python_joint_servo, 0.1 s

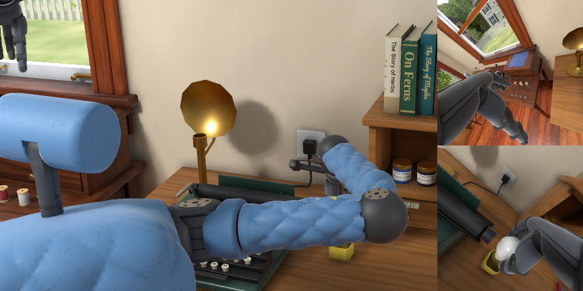R joints 91 129 -77 120 75 -59 41, 320 -648 117, 0 -1 -100, 74 -67 0, 52, tips 17 13 124, 27 82 125, 6 82 124, -13 40 61. L joints 160 -2 -85 48 -78 106 -128, 498 -12 534, 0 0 -100, -100 0 0, 96, tips 17 13 122, 29 -106 123, 6 -107 125, -18 -107 121. Torso joints 189. Camera -1012 70 911, 88 -29 -38, -34 -94 -6
right.servo_j([1.588, 2.249, -1.342, 2.102, 1.304, -1.021, 0.720])
right.gripper.move(0.052)
right.move_thumb(0.017, 0.013, 0.124)
right.move_index(0.027, 0.082, 0.125)
right.move_middle(0.006, 0.082, 0.124)
right.move_ring(-0.013, 0.040, 0.061)
left.servo_j([2.800, -0.028, -1.479, 0.831, -1.368, 1.856, -2.238])
left.gripper.move(0.096)
left.move_thumb(0.017, 0.013, 0.122)
left.move_index(0.029, -0.106, 0.123)
left.move_middle(0.006, -0.107, 0.125)
left.move_ring(-0.018, -0.107, 0.121)
torso.move(0.189)

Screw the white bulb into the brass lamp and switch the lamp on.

right.servo_j([1.594, 2.245, -1.216, 2.063, 1.417, -1.114, 0.613])
right.gripper.move(0.037)
right.move_thumb(0.018, 0.029, 0.122)
right.move_index(0.026, 0.073, 0.124)
right.move_middle(0.006, 0.073, 0.123)
right.move_ring(-0.013, 0.041, 0.058)
left.servo_j([2.801, -0.029, -1.478, 0.829, -1.368, 1.857, -2.239])
